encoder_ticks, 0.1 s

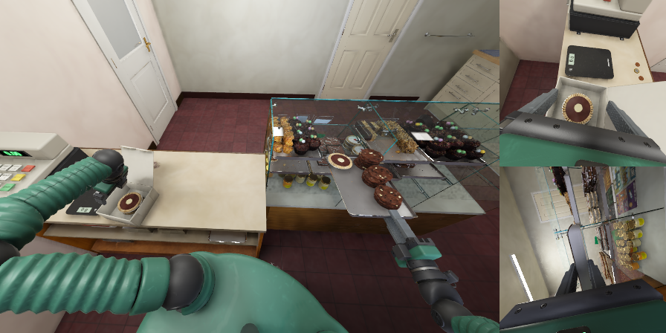R joints 79 36 35 135 102 61 98, 504 -319 1154, 92 38 -12, -11 -5 -99, 25. L joints 124 49 80 114 89 -66 95, 189 692 1113, -12 54 -83, 98 21 0, 110. Torso joints 731. Base. Head 25 52. Camera 102 31 1711, 56 26 -79, 42 -91 0
2951,2462,2442,3586,3214,2737,3164,25,3464,2611,2963,3342,3064,1292,3134,110,731,0,0,2048,2327,2636

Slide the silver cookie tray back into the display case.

2954,2469,2441,3586,3210,2751,3153,0,3495,2571,3035,3290,3148,1255,3049,110,731,0,0,2048,2325,2634
